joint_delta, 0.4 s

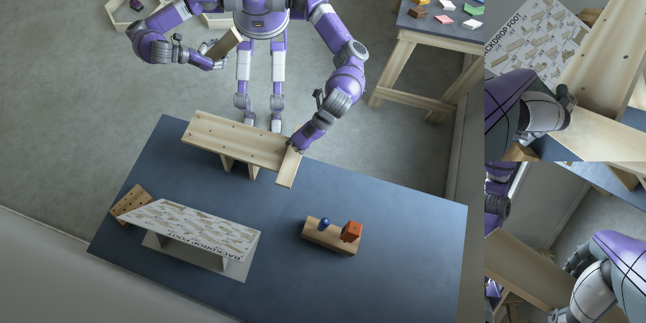R joints 87 62 -37 118 138 -84 58, 323 -110 311, -82 54 -18, 53 61 -58, 48, tips 15 16 124, 21 79 125, 4 79 125, -13 79 121. L joints 109 37 -52 65 -96 79 152, 661 200 205, 0 0 -100, -64 77 0, 0, tips 40 -80 88, 21 -43 64, 5 -40 64, -10 -38 59. Torso joints 345. Base. Camera 1165 132 1194, -40 -11 -91, -11 99 -8

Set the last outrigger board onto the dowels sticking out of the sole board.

R555463510467417411313485t502534490i500479496m500487497r500495499 L492502500504499493499500t498498497i500501500m500500500r500500500 B500500500
